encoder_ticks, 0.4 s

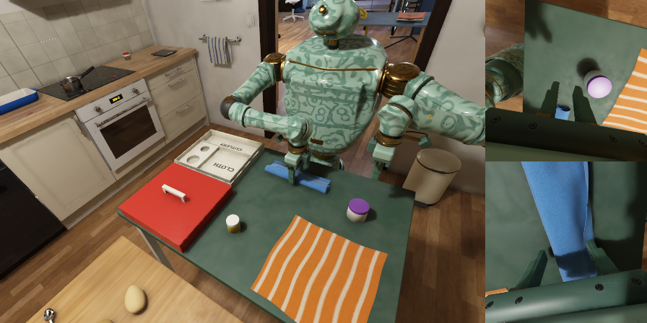R joints 88 12 -90 103 -136 109 147, 410 10 29, 0 1 -100, -100 3 0, 66. L joints 82 62 -61 128 141 -134 23, 391 267 132, 0 0 -100, 100 -2 0, 24. Torso joints 283. Base. Camera 1055 260 681, -61 -47 -64, -54 83 -10
3054,2189,1026,3224,495,3292,3724,66,2976,2752,1358,3510,3654,526,2310,24,283,0,0,2048

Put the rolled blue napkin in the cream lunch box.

3041,2186,1015,3218,481,3279,3727,66,2976,2752,1358,3510,3653,526,2310,24,283,0,0,2048
